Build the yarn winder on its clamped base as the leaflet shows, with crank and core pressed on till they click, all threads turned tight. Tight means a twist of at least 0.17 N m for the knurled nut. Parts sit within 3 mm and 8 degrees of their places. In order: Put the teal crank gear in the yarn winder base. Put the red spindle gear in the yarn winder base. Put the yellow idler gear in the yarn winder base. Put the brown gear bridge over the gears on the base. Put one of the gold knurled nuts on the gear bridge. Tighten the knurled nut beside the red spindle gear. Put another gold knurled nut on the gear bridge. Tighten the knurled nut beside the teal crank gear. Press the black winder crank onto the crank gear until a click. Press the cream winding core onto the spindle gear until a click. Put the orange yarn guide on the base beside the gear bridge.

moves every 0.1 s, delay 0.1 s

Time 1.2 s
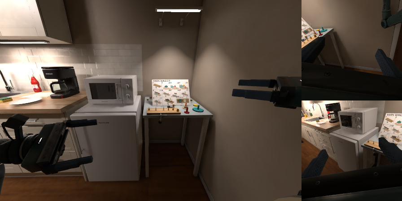C519 R570516330429508570569487571110e610586285 L457552312594506534529538412110e416608249 E480519

hold
R500499500 L500499500
R500495500e500495500 L500495500e500495500
R500490500e500490500 L500490500e500489500
R500485500e499485500 L500485500e500485499
R500481500e500481500 L500481500e500481500
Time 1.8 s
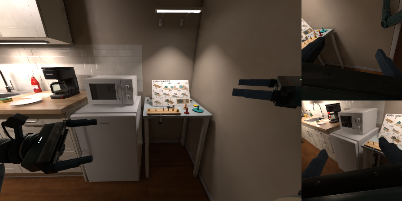C519 R570516330429508570569486571110e610586285 L457551312594506534529538412110e416608249 E480519

R500477500e501477500 L500477500e499478501
R500473500e503473501 L500473500e498476503
R500476500e502476501 L500476500e499477502
R500479500e500479500 L500479500e500479500
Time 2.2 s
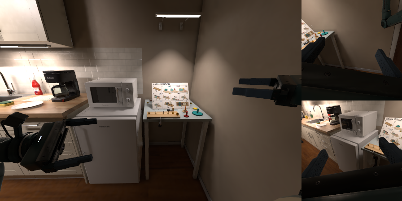C519 R570514330429508570569487571110e611585285 L457550312594506534529538412110e416607250 E480519

R500480500e499480499 L500480500e501480499
R500480500e500480500 L500479500e501479499
R500479500e500479500 L500479500e500479500
R500479500e500479500 L500479500e500479500
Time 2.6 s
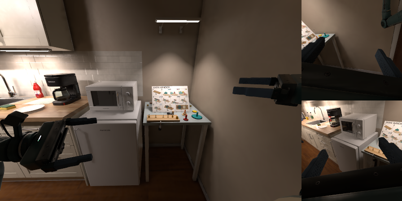C519 R570514330429508570569487571110e611585285 L457550312594506534529538412110e416607250 E480519

R500478500e501478500 L500478500e500479500
R500480500e500480500 L500479500e500480500
R500481500e499481500 L500481500e500481499
R500480500e500480500 L500481500e500480499
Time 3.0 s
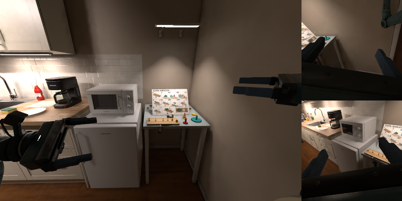C519 R570514330429508570569486571110e611585285 L457550312594506534529538412110e416607250 E480519

R500478500e500479500 L500479500e500479500
R500479500e500479500 L500479500e500479500
R500480500e500480500 L500480500e500480500
R500481500e500481500 L500480500e500480500
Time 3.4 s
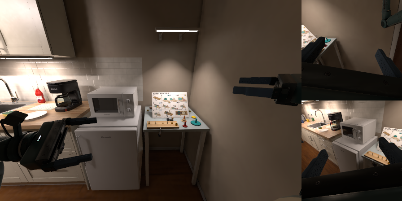C519 R570514330429508570569486571110e611585285 L457550312594506534529538412110e416607250 E480519

R500481500e499481500 L500481500e500480499
R500480500e499480500 L500480500e500480500
R500479500e500479500 L500479500e500480500
R500479500e500479500 L500479500e500480500
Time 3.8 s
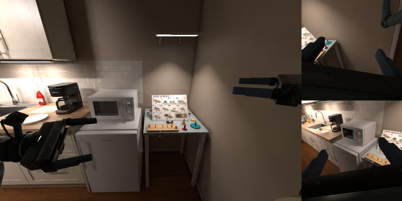C519 R570514330429508570569487571110e611585285 L457550312594506534529538412110e416607250 E480519

R500481500e499481500 L500481500e501481499
R500485500e497485499 L500485500e502483497
R500489500e497490499 L500489500e502487496
R500494500e498494499 L500494500e501493498
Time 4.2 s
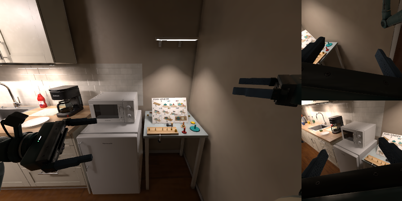C519 R570515330429508570569487571110e611586285 L457551312594506534529538412110e416607250 E480519

hold
hold
hold
B502498501
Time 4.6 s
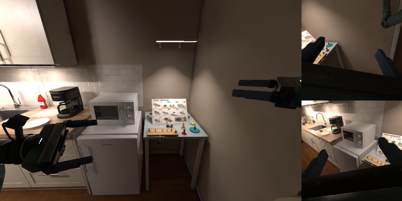C519 R570516330429508570569486571110e610587285 L457552312594506534529538412110e416608249 E480519

B506495503
B510491505
B515487507
B519484509
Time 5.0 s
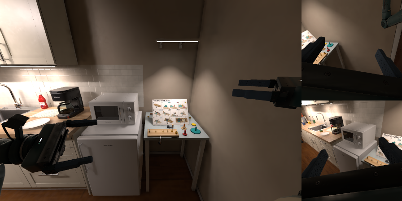C519 R570516330429508570569486571110e610586284 L457552312594506534529538412110e416608249 E480519

B523480512
B526477514
B529474515
B533472516
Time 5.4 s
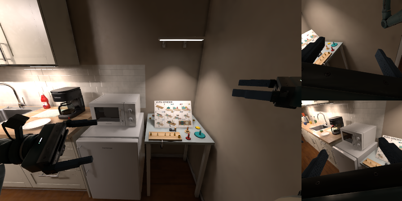C519 R570516330429508570569486571110e610586282 L457552312594506534529538412110e416608248 E480519

B536470518
B538468519
B540466520
B542464521
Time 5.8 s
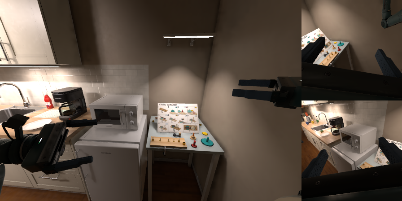C519 R570516330429508570569486571110e610586281 L457552312594506534529538412110e416608247 E480519

B543464521
B543463521
B544462522
B544462523
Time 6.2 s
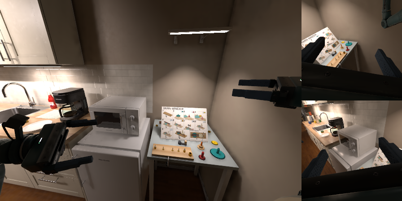C519 R570516330429508570569486571110e610586281 L457552312594506534529538412110e415608247 E480519

B544463522
B543464521
B542465521
B540466520
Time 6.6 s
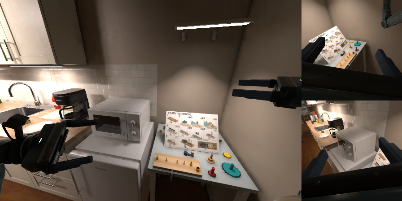C519 R570516330429508570569487571110e610586281 L457552312594506534529538412110e415608247 E480519

B538467519
B536469518
B533472517
B530475515
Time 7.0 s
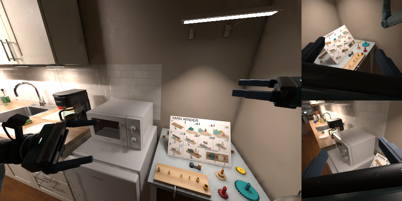C519 R570516330429508570569487571110e610586282 L457552312594506534529538412110e415608247 E480519

B526477513
B522480511
B519484509
B515487508
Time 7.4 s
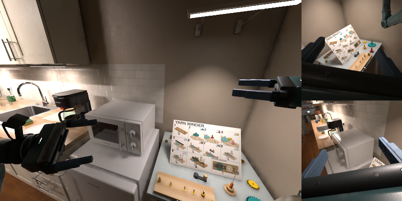C519 R570516330429508570569487571110e610586283 L457552312594506534529538412110e416608248 E480519

B511491506
B506494503
hold
hold
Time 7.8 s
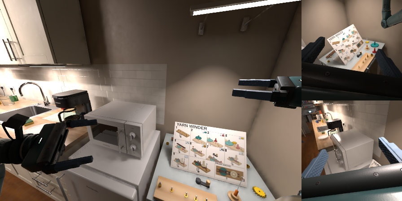C519 R570516330429508570569487571110e610586285 L457552312594506534529538412110e416608249 E480519

hold
hold
hold
hold
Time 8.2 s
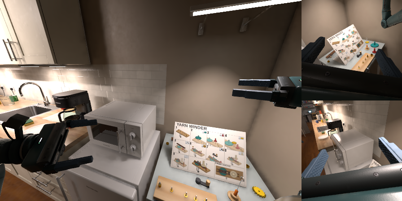C519 R570516330429508570569486571110e610586285 L457552312594506534529538412110e416608249 E480519

hold
E499503
E495522
E487552
E480582
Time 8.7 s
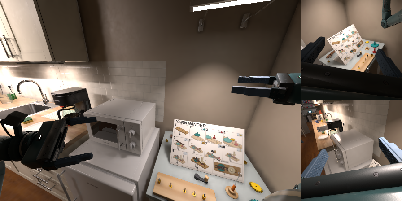C522 R568515331428508569568487572110e610585286 L456550311593506535530538412110e416607248 E479522

E476598
E478593
E484566
hold
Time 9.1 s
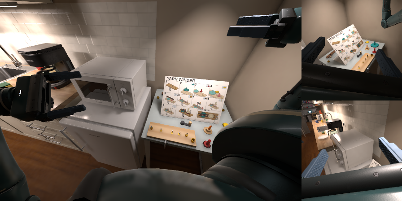C544 R558505340422508562561487578110e603576299 L448541310590506544538538416110e414597244 E474544

hold
hold
hold
hold
hold
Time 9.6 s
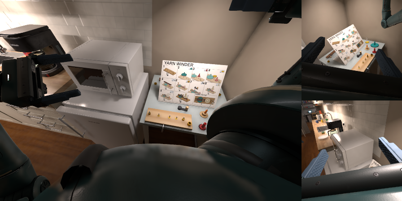C549 R556504343421508561559486579110e602574302 L446540310589506545540538416110e414596243 E472549

R505512500497503499460
R512525499495506499460
R518538498492509499460
R522548498489512498460
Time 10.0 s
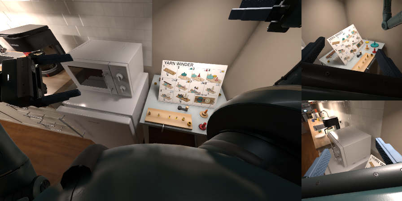C549 R559511342425511565564490576093e600578301 L446540310589506545540538416110e414596243 E472549

R524552498488513497460e492529470
R525553498488513497500e499527454
R526554497488513497500e499524449
R526553497488513497500e496520449
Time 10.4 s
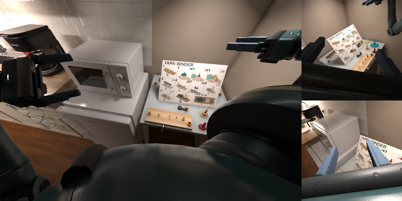C549 R570533342439526575578499563057e597591287 L446539310589506545540538416110e414596243 E472549

R525553497488513497500e493517450
R525553497488513496500
R525553496488514497500
R525553496488514497500
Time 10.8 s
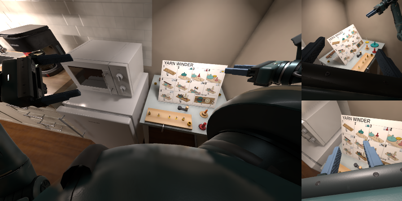C549 R581556340456542579589505546049e593599266 L446540310589506545540538416110e414596243 E472549

R525554496488513497500
R526554495488513497500
R525553495488513497500
R525553494488513497500e483506480
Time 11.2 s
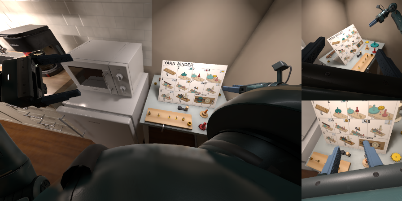C549 R592580338474557578596508526049e585604253 L446540310589506545540538416110e414596243 E472549

R525553494488513497500e483505484
R525553494488514497500e485504486
R525552494488514497500e487503489
R524552494488513497500e489503493
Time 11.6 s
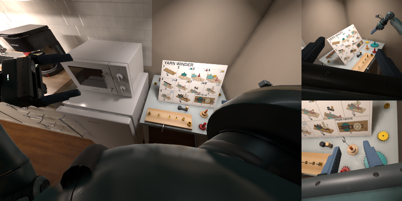C549 R603602336492571570600506505049e578606245 L446539310589506545540538416110e414596243 E472549

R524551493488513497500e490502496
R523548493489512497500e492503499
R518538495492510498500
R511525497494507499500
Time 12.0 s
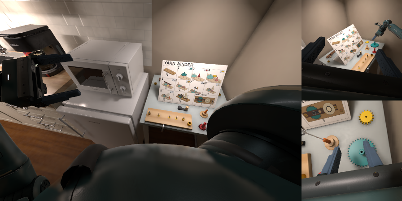C549 R614624334507582557599502486049e574607243 L446539310589506545540538416110e414596243 E472549

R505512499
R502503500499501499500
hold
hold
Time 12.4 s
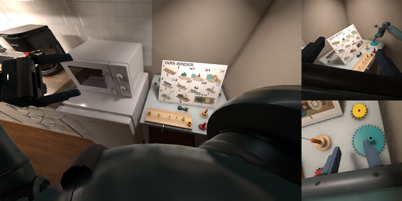C549 R616628333511584553598500481049e573608244 L446539310589506545540538416110e414596243 E472549

R504500501501504500500
R510500502501508500500
R516500504500513500500
R519499505500516500500
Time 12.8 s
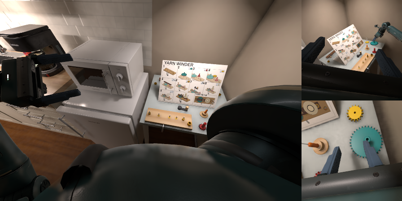C549 R619628334515584553596500473049e573608245 L446539310589506545540538416110e414596243 E472549

R520499505501517500500
R520500504501517499500e500501512
R516500503501513499500e505499506
R510499503501508499500e506498502
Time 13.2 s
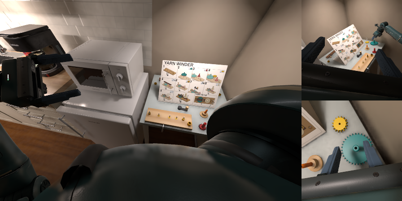C549 R627628336528583548587500450049e572609251 L446540310589506545540538416110e414596243 E472549

R505500501500504500500e504499501
R501500500500502500500e501500501
R500500500
hold
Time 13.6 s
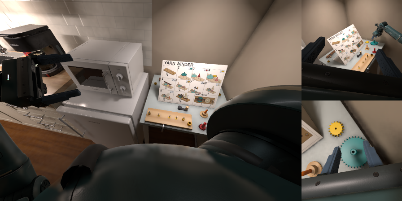C549 R629628336531583547583500445049e574609251 L446539310589506545540538416110e414596243 E472549

R500501500
R500508500e504497494
R499517500499499500500e507495488
R499523500e503497491
R500526500
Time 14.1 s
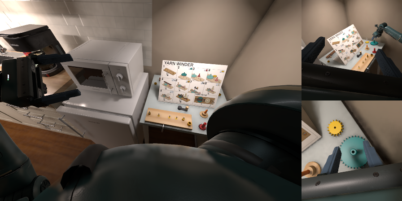C549 R629632336531583547584500445049e575608249 L446540310589506545540538416110e414596243 E472549

R500523500
R499517500
R499509500
hold
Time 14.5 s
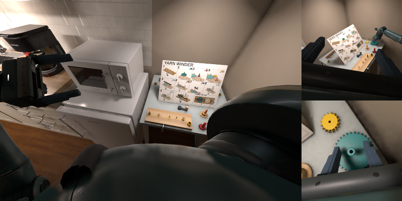C549 R629641336530583547584500445049e574608248 L446540310589506545540538416110e414596243 E472549

hold
R501500499500500500460
R501499499500500500460
R501499500500500500460
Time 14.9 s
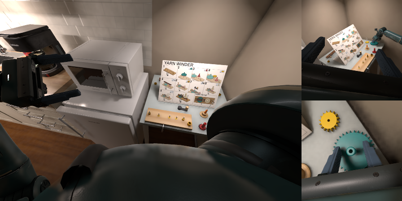C549 R629642336530583547584500445043e574608247 L446540310589506545540538416110e414596243 E472549

R500500500500500500462
R500500500
hold
hold
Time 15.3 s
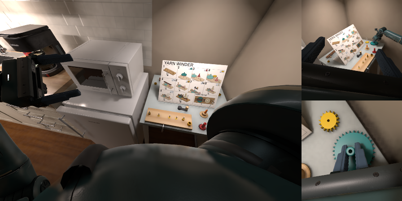C549 R629642336530583547584500445015e574608247 L446540310589506545540538416110e414596243 E472549

R500493500
R500486500
R500479500
R500476500
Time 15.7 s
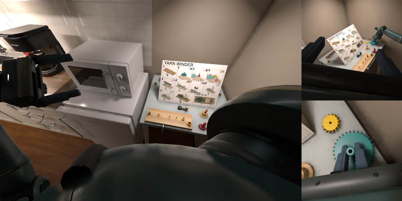C549 R629638336530583547584500445015e575608247 L446540310589506545540538416110e414596243 E472549

R501479500
R501485500
R500493500
hold
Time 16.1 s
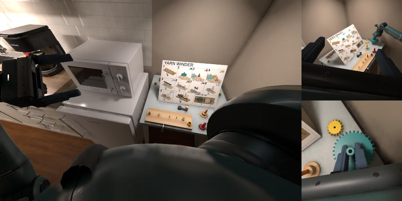C549 R629630336530583547584500446015e577607248 L446540310589506545540538416110e414596243 E472549

hold
R500499501
R497497506500498500500
R488491518500491499500
R477483534500483497500
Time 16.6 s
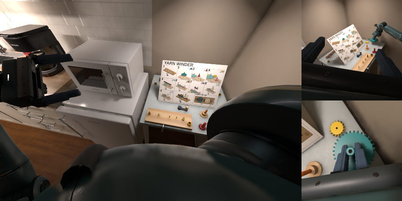C549 R628629338529583547585500448015e578607249 L446540310589506545540538416110e414596243 E472549

R464475547501475496500e526490520
R450471553501468495500e533485523
R439472550502464494500e533482524
R433475541503463495500e529481523
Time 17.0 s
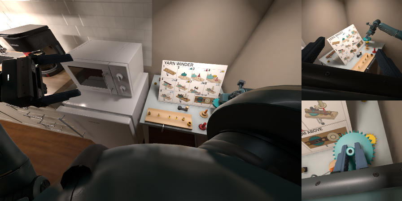C549 R610619358514581557599493486015e588603257 L446540310589506545540538416110e414596243 E472549

R435481529503465496500e524482519
R450488517503473497500e517486512
R471495507502485499500e509492506
R489498502501494500500
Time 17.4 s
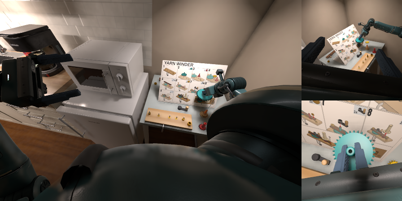C549 R586612369492579561595487529015e598595265 L446540310589506545540538416110e414596243 E472549

hold
hold
hold
R499500499
R492503499500497500500
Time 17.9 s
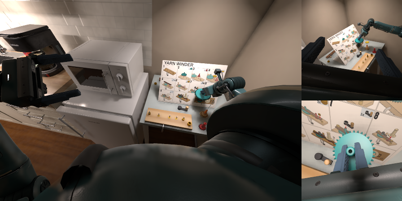C549 R585612369490578561594487532015e599595266 L446540310589506545540538416110e414596243 E472549

R476508499499492501500e495504503
R457514498498486502500e491507506
R439517494497479502500e489508508
R427518489497474502500e488508510
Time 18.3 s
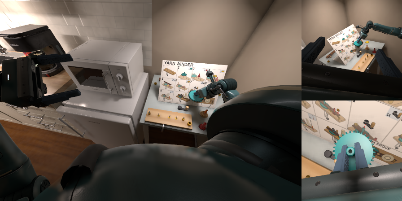C549 R571616368479579557588489546015e597596267 L446539310589506545540538416110e414596243 E472549

R419518482497471502500e487508512
R418517476496469502500e487507515
R421513470495468501500e488505518
R428510467496470501500e488504518
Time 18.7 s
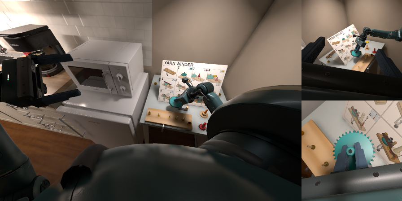C549 R537624359456581538560494580015e592600272 L446539310589506545540538416110e414596243 E472549

R440507467496473500500e489503517
R453505469497477500500
R466503475498482500500
R479501484498489500500
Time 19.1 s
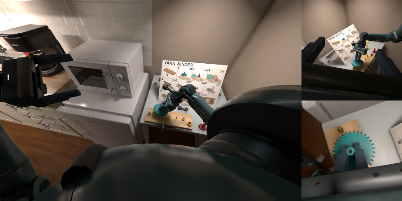C549 R513627346446583516526499597015e587601279 L446540310589506545540538416110e414596243 E472549

R491500493499495500500
R498500498
hold
hold
hold
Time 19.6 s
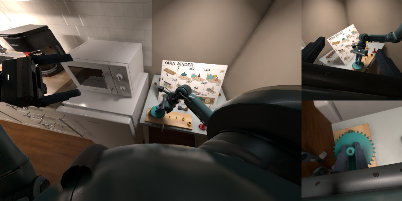C549 R509627342445583511519500598015e586601281 L446540310589506545540538416110e414596243 E472549

R501501500
R503503500
R504504501
R505503501
R504504500
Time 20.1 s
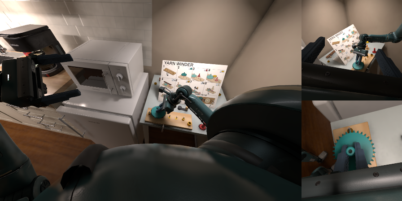C549 R510628343445583511519500598015e586601280 L446540310589506545540538416110e414596243 E472549

R502505499
R500506500
R500506500
R500505500
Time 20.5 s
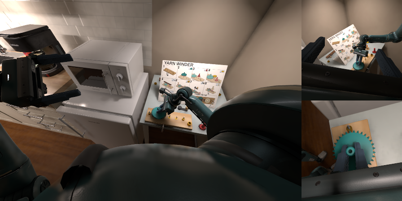C549 R511630343445583511519500598015e587601279 L446540310589506545540538416110e414596243 E472549

R500505500
R500506500
R500506500
R500505500
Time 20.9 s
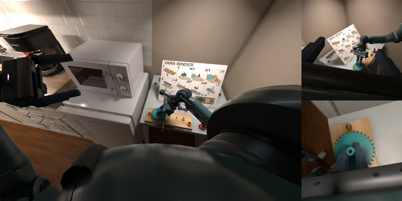C549 R511633343445583511519500598015e587601279 L446540310589506545540538416110e414596243 E472549

R500505500
R500506500
R500506500
R500506500
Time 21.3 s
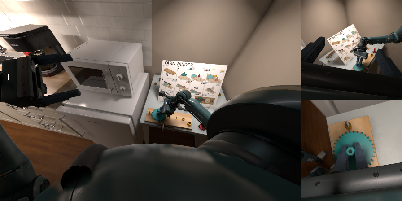C549 R511635343445583511519500598015e586601278 L446540310589506545540538416110e414596243 E472549

R500505500
R500505500
R500507500
R500500500
